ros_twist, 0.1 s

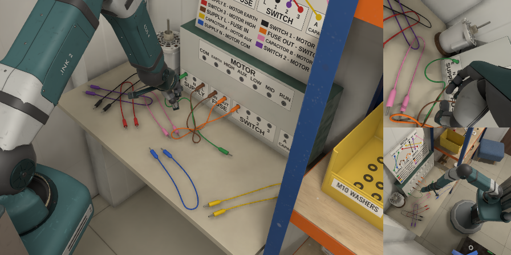R 639 -106 908, 8 -32 -94, 97 24 0, 7, tips 17 31 106, 18 63 108, 7 43 74. Base. Camera -258 -393 1717, 69 19 -70, 27 -96 1

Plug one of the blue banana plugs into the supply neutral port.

twist: {linear: {x: -0.129, y: -0.004, z: -0.015}, angular: {x: 1.07, y: -0.60, z: -1.40}}
gripper: {position: 0.007}
thumb: {thumb_x: 0.000, thumb_y: 0.000, thumb_z: 0.000}
index: {index_x: 0.000, index_y: 0.000, index_z: 0.000}
middle: {middle_x: 0.000, middle_y: 0.000, middle_z: 0.000}
cmd_vel: {linear: {x: 0.000, y: 0.000}, angular: {z: 0.00}}
